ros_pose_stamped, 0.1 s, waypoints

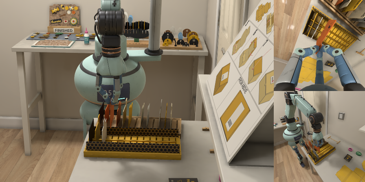R 590 -60 186, 0 0 -100, 21 98 0, 0, tips 0 -9 146, 6 4 146, -5 4 146. Base. Camera 1928 -191 689, -93 15 -33, 15 99 1
pose: {position: {x: 0.5897, y: -0.0600, z: 0.1865}, orientation: {x: -0.108, y: -0.994, z: 0.000, w: 0.001}}
gripper: {position: 0.0000}
thumb: {thumb_x: 0.0000, thumb_y: -0.0087, thumb_z: 0.1458}
index: {index_x: 0.0060, index_y: 0.0039, index_z: 0.1457}
middle: {middle_x: -0.0050, middle_y: 0.0039, middle_z: 0.1458}
base: {forward: 0.0000, left: 0.0000, turn_left: 0.000}

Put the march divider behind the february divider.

pose: {position: {x: 0.5947, y: -0.0669, z: 0.1505}, orientation: {x: -0.108, y: -0.994, z: 0.002, w: -0.002}}
gripper: {position: 0.0067}
thumb: {thumb_x: 0.0000, thumb_y: 0.0060, thumb_z: 0.1377}
index: {index_x: -0.0120, index_y: -0.0070, index_z: 0.1323}
middle: {middle_x: 0.0127, middle_y: -0.0080, middle_z: 0.1317}
base: {forward: -0.0005, left: 0.0000, turn_left: 0.000}
